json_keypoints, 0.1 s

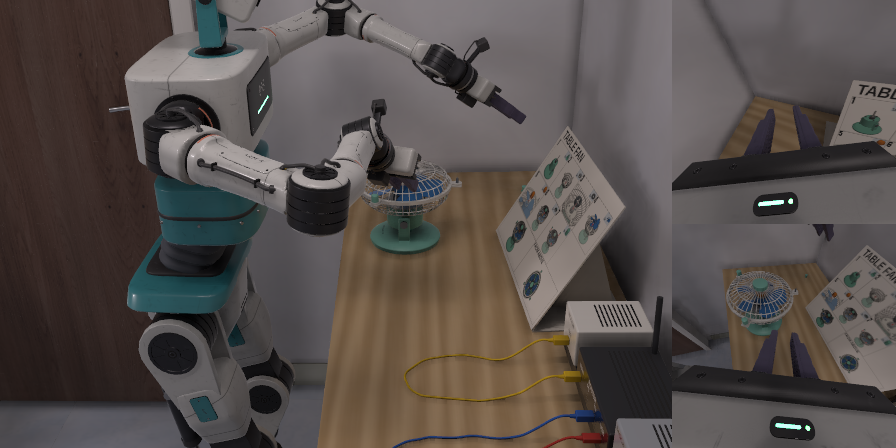R 411 68 245, 26 71 -66, 94 -34 0, 24. L 657 438 258, 69 37 -62, 47 -88 0, 34. Base. Camera 470 -1421 917, -12 88 -45, 99 11 -5
{"right": {"points": [379.7, -17.5, 324.2, 390.2, 75.1, 245.4, 431.6, 59.9, 245.5]}, "left": {"points": [573.6, 394.2, 332.6, 669.4, 414.4, 258.1, 644.1, 462.0, 258.1]}, "base": [0.0, 0.0, 0.000]}

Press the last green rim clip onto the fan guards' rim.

{"right": {"points": [379.3, -17.3, 324.4, 389.7, 75.2, 245.6, 431.2, 60.1, 245.6]}, "left": {"points": [572.9, 394.3, 332.7, 668.8, 414.5, 258.4, 643.6, 462.1, 258.3]}, "base": [12.0, -0.8, -0.062]}
